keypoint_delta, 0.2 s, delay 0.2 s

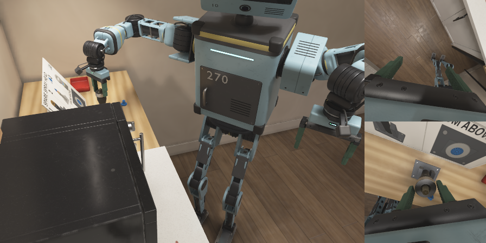R -362 711 1171, 0 100 0, -79 0 62, 56. L 390 510 568, 1 100 1, -87 0 49, 110. Base. Camera 1710, 2 60 80, 100 -4 0

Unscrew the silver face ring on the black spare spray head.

R500500500471500471529500529 L500500500 B500500500
